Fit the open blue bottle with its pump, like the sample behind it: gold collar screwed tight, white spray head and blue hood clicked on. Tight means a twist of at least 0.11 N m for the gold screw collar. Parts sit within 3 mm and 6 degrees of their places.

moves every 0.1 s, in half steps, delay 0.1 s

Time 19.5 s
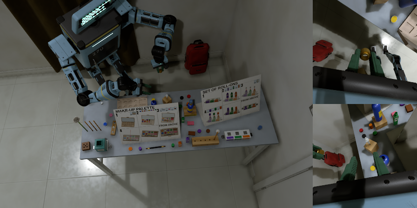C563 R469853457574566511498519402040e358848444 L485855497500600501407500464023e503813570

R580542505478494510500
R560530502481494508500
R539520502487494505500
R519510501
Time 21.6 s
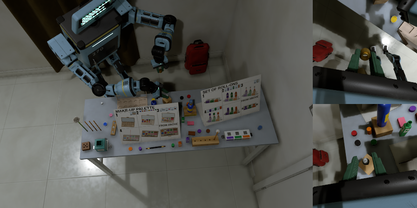C563 R496872458568573502502500400026e382840456 L485855497500600501407500464023e503813570

hold
hold
hold
hold
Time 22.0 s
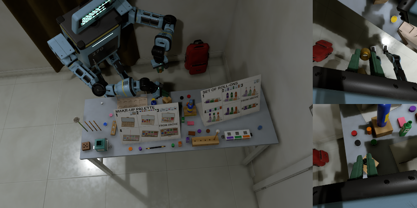C563 R496872458568573502502500400010e382840457 L485855497500600501407500464023e503813570

R500480500
R500460500
R500442500
R500432500
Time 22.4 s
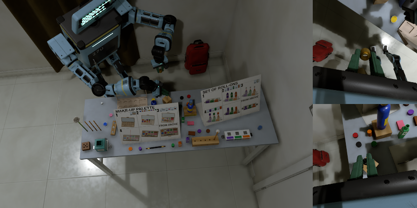C563 R496867458568573502502500400010e382838456 L485855497500600501407500464023e503813570

R502426499
R497428499
R478440501503500501500
R453452500504502503500
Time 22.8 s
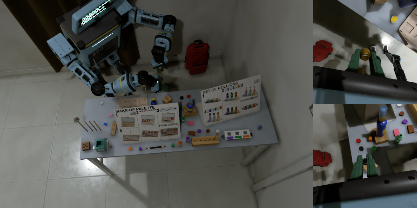C563 R495851458568573502502500400010e384832453 L485855497500600501407500464023e503813570

R423462500505504502500e451520467
R402472498505508502500
R392478494504512503500
R391480488501514502500
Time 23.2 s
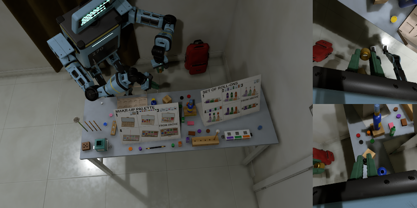C563 R477843457567574501497504400010e374835445 L485855497500600500407500464023e503813570

R397482478497516499500
R406488473496516500500
R429492477496512500500
R454496481496506500500
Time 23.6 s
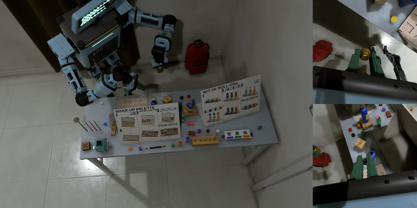C563 R456840452567573491486501401010e358839438 L485855497500600501407500464023e503813571

R476500490
R495500498500502500500
R500500500
hold
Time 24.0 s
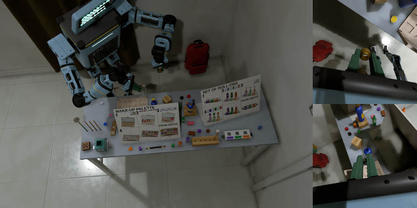C563 R452839451567573489484500401010e353840436 L485855497500600501407500464023e503813570

R502502499
R512502498
R527504495
R545508492
R558512490
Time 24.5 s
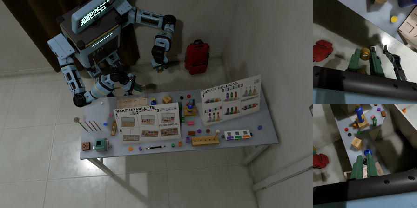C563 R455840450567573489484500401010e355840436 L485855497500600501407500464023e503813570

R561512488
R560512489
R545510492
R531508495
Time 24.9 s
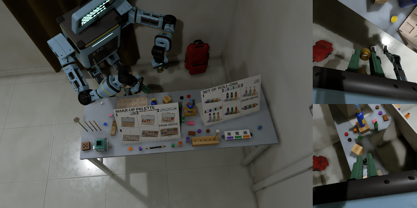C563 R468842448567573489484500401010e364837439 L485855497500600501407500464023e503813570

R514516497
R504530498
R499548498
R500556500
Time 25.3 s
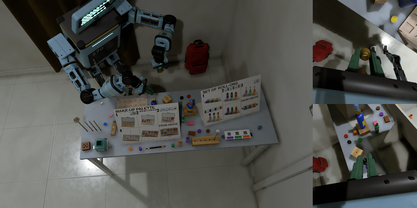C563 R472846447567573489484500401010e365838441 L485855497500600501407500464023e503813570

R500560500
R498556501
R498548501
R500538500
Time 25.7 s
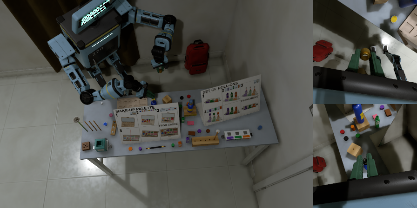C563 R472859447567573489484500401010e362844443 L485855497500600501407500464023e503813570

R500532500
R498528501
R498528501
R500528500
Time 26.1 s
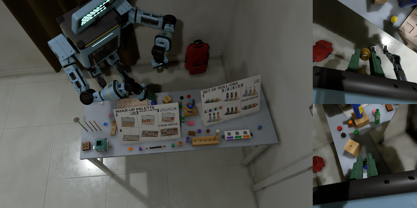C563 R472866447567573489483500401010e361847445 L485855497500600501407500464023e503813570

R500526500
R500522500
R500512500
R498506501499500503500
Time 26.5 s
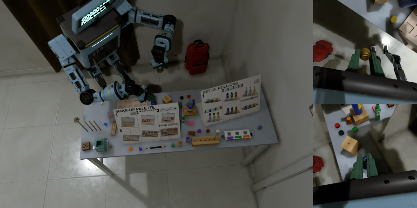C563 R472872447568573489483500401010e360849446 L485855497500600501407500464023e503813570

R500506500
hold
hold
R500504500 L497500490500494500500
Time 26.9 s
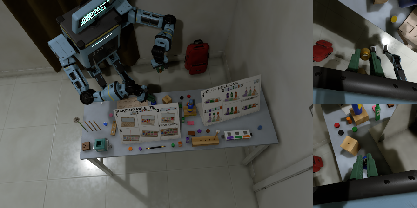C563 R472872447567573488483500401010e360849446 L485855497500600501407500464023e503813570

R500504500501500502530 L494500480500488500500
L491502466500478500500
R497500499 L486504457500472500500
R488488502 L485504451499468498500
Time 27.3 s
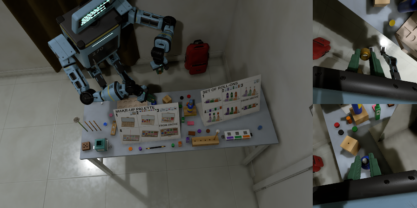C563 R472872447567573489483500401027e360849446 L484855493499600501411500455023e502813566

R477474503499498498526 L483504448499464498500
R465468503500496491500 L483504446498464501500
R460474501500494484500 L483504446498466501500
R469498496499490478500 L483504446499466498500
